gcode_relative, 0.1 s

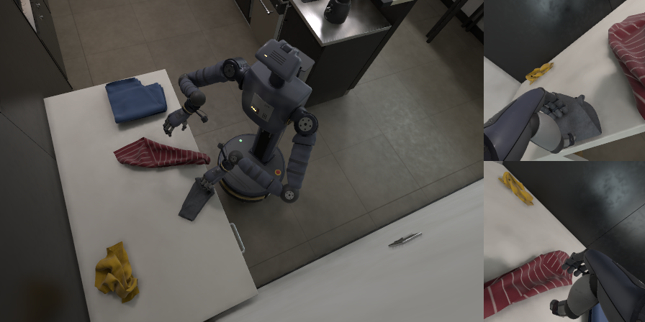R 451 -258 963, 16 -7 -99, 96 -24 17, 61, tips 15 9 124, 21 85 126, 4 85 125, -13 86 122, -28 88 109. L 497 13 833, 21 -5 -98, -94 25 -22, 36, tips 15 -21 124, 21 -73 125, 4 -73 125, -13 -74 122, -27 -75 109. Base. Camera 875 380 2252, -38 -20 -90, -67 74 11

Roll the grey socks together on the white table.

T1 G91 G1 X0.0 Y0.0 Z0.0 A0.0 B0.0 C0.0 S60.6
T2 G91 G1 X-1.5 Y0.6 Z-1.5 A0.0 B-0.1 C-0.6 S41.6
T2 M100 (thumb) 0.2 1.1 0.0
T2 M100 (index) 0.0 -1.1 -0.3
T2 M100 (middle) 0.0 -1.3 0.1
T2 M100 (ring) 0.4 -1.4 0.0
T2 M100 (little) 0.0 -1.0 0.0
